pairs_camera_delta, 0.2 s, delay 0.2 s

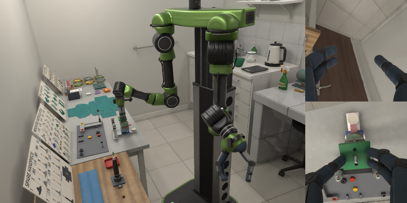R -211 99 1715, 8 92 39, 25 36 -90, 37, tips 0 -27 145, 12 27 147, -12 27 147. L 291 265 869, -1 97 -24, 79 -14 -60, 67, tips 0 42 145, 12 -42 147, -12 -41 147. Base. Camera 1705, -8 -91 -40

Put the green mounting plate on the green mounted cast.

R: position x=+7 y=+6 z=+5 rotation rx=+0.5 ry=+0.5 rz=-0.1 grip=-15 thumb thumb_x=+0 thumb_y=+15 thumb_z=-5 index index_x=+0 index_y=-13 index_z=-4 middle middle_x=+0 middle_y=-13 middle_z=-4 | L: position x=+0 y=+0 z=+0 grip=+1 thumb thumb_x=+0 thumb_y=+0 thumb_z=+0 index index_x=+0 index_y=+0 index_z=+0 middle middle_x=+0 middle_y=+0 middle_z=+0 | base forward=+0 left=+0 turn_left=+0.0
